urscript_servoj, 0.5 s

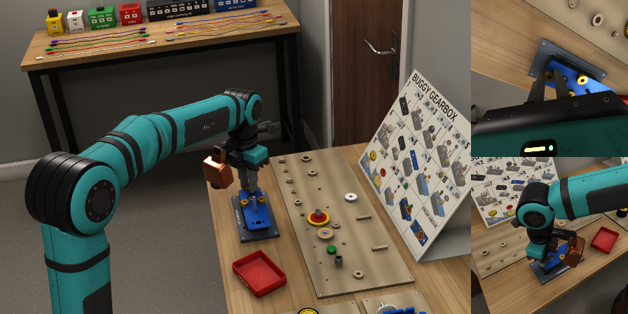R joints 8 7 99 0 73 -166, 714 -89 65, 0 0 -100, -37 -93 0, 20. Camera -427 -597 928, 77 36 -53, 37 -93 -10
servoj([0.1350, 0.1246, 1.7352, -0.0006, 1.2815, -2.9024])
rq_move(209)

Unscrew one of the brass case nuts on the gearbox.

servoj([0.1339, 0.1239, 1.7372, -0.0026, 1.2779, -2.0966])
rq_move(175)
